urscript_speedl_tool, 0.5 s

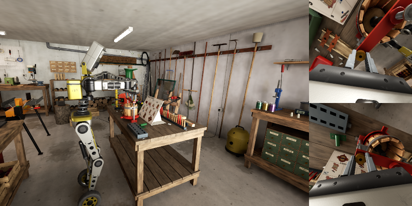R -224 319 1593, 0 100 1, -86 -1 51, 29. L -333 320 1802, 0 100 0, -59 1 -81, 27. Base. Camera 1346, 1 21 98, 100 -3 0

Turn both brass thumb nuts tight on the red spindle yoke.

speedl(in_tool([0.000, 0.000, 0.000, -0.01, 0.00, 0.38]), a=5) # right
rq_move(255) # right
speedl(in_tool([0.001, -0.001, -0.001, 0.00, -0.01, 0.38]), a=5) # left
rq_move(255) # left
set_base([0.000, 0.000, 0.000])
